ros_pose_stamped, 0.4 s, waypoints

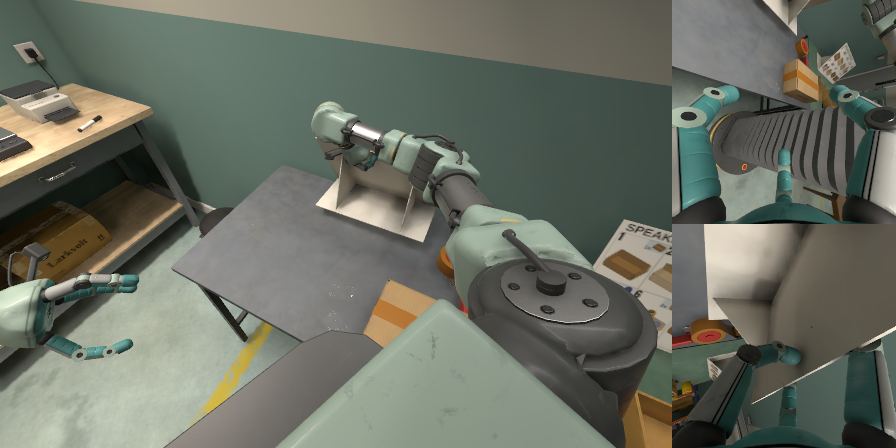R 556 -566 279, -7 -67 -74, 31 -72 62, 47, tips 0 12 130, 35 22 146, -30 28 146. L 464 108 337, -22 -84 -50, -12 -48 87, 111, tips 0 64 147, 55 -32 146, -55 -31 147. Base. Head -38 48. Camera 90 -50 763, 52 -41 -75, -62 -79 0
right_pose: {position: {x: 0.5558, y: -0.5663, z: 0.2794}, orientation: {x: 0.924, y: 0.133, z: -0.087, w: 0.349}}
right_gripper: {position: 0.0470}
right_thumb: {thumb_x: 0.0000, thumb_y: 0.0121, thumb_z: 0.1299}
right_index: {index_x: 0.0346, index_y: 0.0223, index_z: 0.1460}
right_middle: {middle_x: -0.0301, middle_y: 0.0282, middle_z: 0.1460}
left_pose: {position: {x: 0.4639, y: 0.1081, z: 0.3366}, orientation: {x: 0.859, y: -0.108, z: -0.063, w: 0.497}}
left_gripper: {position: 0.1107}
left_thumb: {thumb_x: 0.0000, thumb_y: 0.0637, thumb_z: 0.1466}
left_index: {index_x: 0.0548, index_y: -0.0316, index_z: 0.1465}
left_middle: {middle_x: -0.0547, middle_y: -0.0314, middle_z: 0.1466}
base: {forward: 0.0000, left: 0.0000, turn_left: 0.000}
head: {pan: -0.664, tilt: 0.836}

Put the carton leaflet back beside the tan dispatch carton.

right_pose: {position: {x: 0.5365, y: -0.4942, z: 0.2803}, orientation: {x: 0.893, y: 0.242, z: -0.035, w: 0.377}}
right_gripper: {position: 0.0439}
right_thumb: {thumb_x: 0.0000, thumb_y: 0.0243, thumb_z: 0.1171}
right_index: {index_x: 0.0288, index_y: 0.0065, index_z: 0.1431}
right_middle: {middle_x: -0.0328, middle_y: 0.0158, middle_z: 0.1454}
left_pose: {position: {x: 0.4636, y: 0.1090, z: 0.3367}, orientation: {x: 0.859, y: -0.108, z: -0.063, w: 0.496}}
left_gripper: {position: 0.1105}
left_thumb: {thumb_x: 0.0000, thumb_y: 0.0637, thumb_z: 0.1465}
left_index: {index_x: 0.0551, index_y: -0.0314, index_z: 0.1461}
left_middle: {middle_x: -0.0553, middle_y: -0.0319, middle_z: 0.1464}
head: {pan: -0.661, tilt: 0.838}
